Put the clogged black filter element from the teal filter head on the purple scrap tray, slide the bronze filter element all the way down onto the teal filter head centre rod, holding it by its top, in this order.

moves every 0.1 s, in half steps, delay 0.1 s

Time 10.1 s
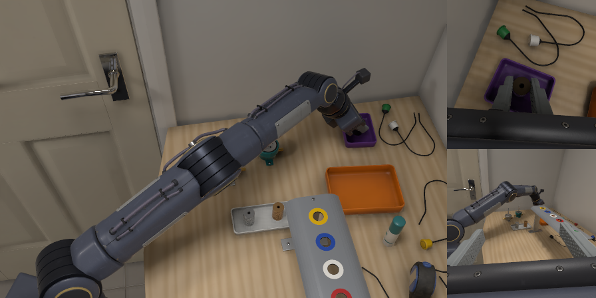C554 R477672254524509597596483478110e390642211 L577742443559578521533500406024e487688377

hold
hold
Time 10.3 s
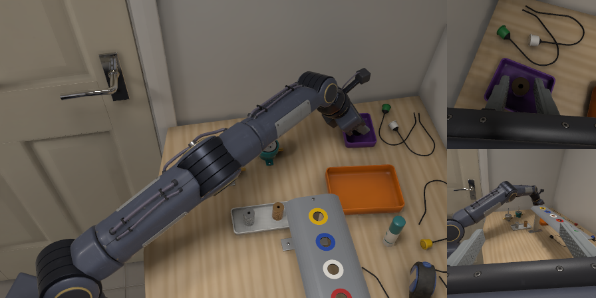C554 R477672254524509597596483478110e390642211 L577742443559578521533500406043e487687377

hold
hold
L498478499
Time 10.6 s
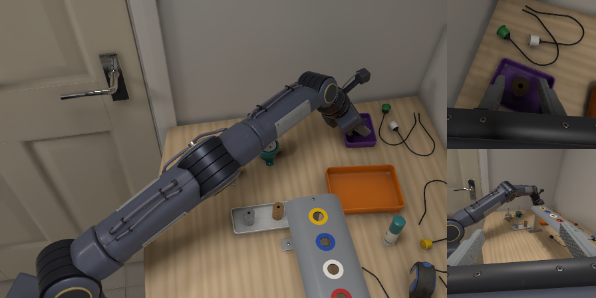C554 R477672254524509597596483478110e390642211 L577742443559578521533501406048e487687376

L497456498
L493436496500504500500
